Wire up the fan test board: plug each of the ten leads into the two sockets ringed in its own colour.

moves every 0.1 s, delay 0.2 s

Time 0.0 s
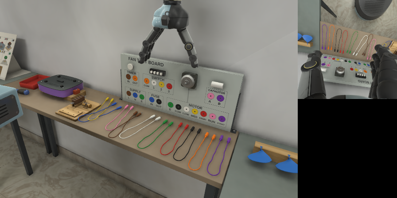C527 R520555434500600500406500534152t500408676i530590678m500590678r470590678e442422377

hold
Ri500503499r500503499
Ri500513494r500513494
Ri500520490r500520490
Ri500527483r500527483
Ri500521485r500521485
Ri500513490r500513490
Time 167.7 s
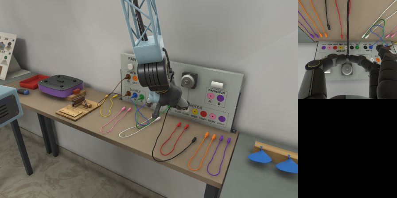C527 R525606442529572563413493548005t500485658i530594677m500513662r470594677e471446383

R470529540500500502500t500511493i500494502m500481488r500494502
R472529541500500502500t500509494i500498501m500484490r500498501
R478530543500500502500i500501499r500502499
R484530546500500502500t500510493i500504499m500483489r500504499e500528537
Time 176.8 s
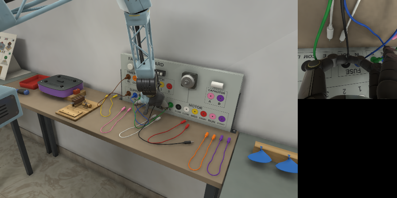C527 R513640503517575564409487539002t500485656i530613667m500510658r470611667e479482419

R496499496i500508493m500510503
R496498494i500507493m500509503
R495495492t500498500i500505495m500508502r500501499
R496489489499500500500t500497500m500508502
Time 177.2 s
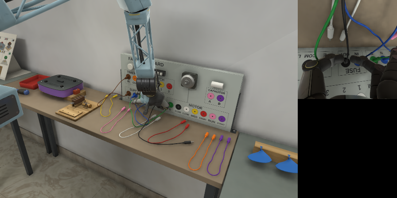C527 R513639502517575564409487539016t500479658i530625657m500518660r470624658e479481419

R497484485497500499500t500498500m500503500
R499481478492499498500m500498499
R500480473487499497500m500496499
R502479467483500496500i500505495
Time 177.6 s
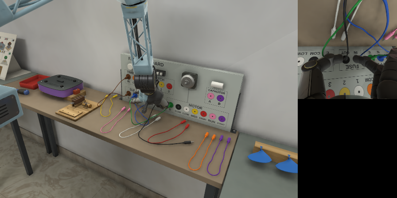C527 R512635497518576562409489539025t500477658i530624658m500525661r470625657e476476418

R505481462483503496500i500505494
R511485456486509497500
R516491454491514498500
R519498458498517500500i500503497
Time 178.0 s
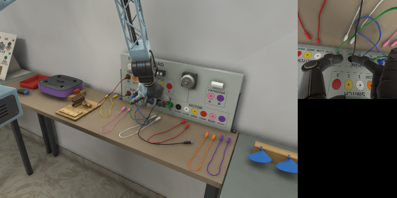C527 R513627483523586545409503542022t500476658i530625657m500522660r470625657e467462418

R520504464503518500500i500503498
R522507467506519500500
R521508470507518499500i500499500
R522508471508518498500i500499501e507511503
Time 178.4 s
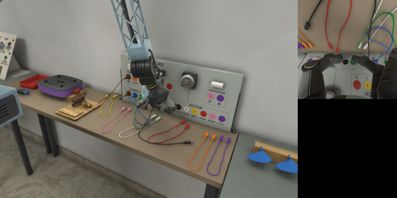C527 R521626466533587537422503562022t500476658i530625656m500522660r470625657e461458421

R522508470508518497500
R524508470507518497500
R524508471507518497500
R525509472507518496500
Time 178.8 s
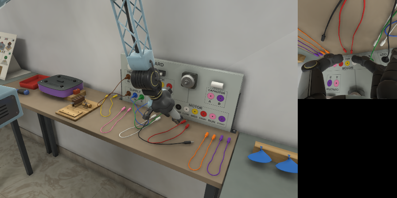C527 R531630454544582537440496580022t500476658i530625657m500522660r470625657e464462421

R524509472506517496500
R521507477505514496500
R516505483504511497500
R508502491502506498500
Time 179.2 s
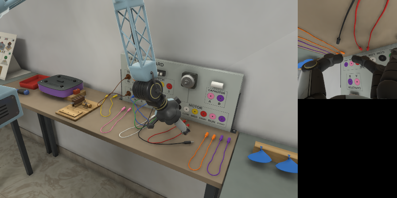C527 R541633442556576532461491592022t500476658i530625657m500522660r470625657e468468423

hold
R499500500
hold
R500505500500501500500
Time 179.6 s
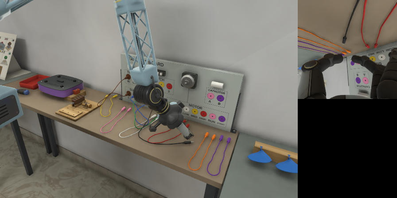C527 R544634439560574530468489594022t500476658i530625657m500522660r470625657e469471424

R500515501500502500500e506513504
R499525501500502500500e508522508
R500529499500503500500
R500528499
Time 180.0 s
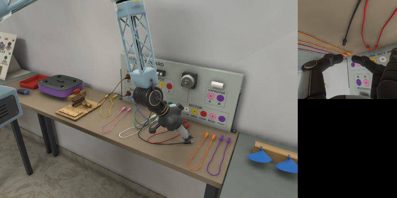C527 R544639439560574528470489595022t500476658i530625657m500522660r470625657e471476426

R500522500
R499517499500501500500
R500514500
R499511500
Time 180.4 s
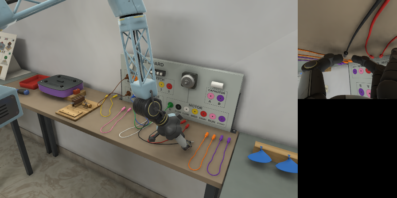C527 R544648439561574527471489595022t500476658i530625657m500522660r470625657e473484429

R499507500t500500501m500499500
Rt500503501m500495500
Rm500495500
Rm500495500
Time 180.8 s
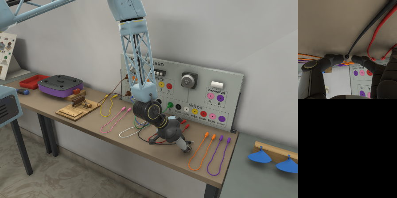C527 R545650438562574526472489595020t500478656i530625656m500521660r470625657e473487430

Rt500502502m500495500
Rt500502502m500495500
Rt500502502m500494500
Rt500503502m500494500
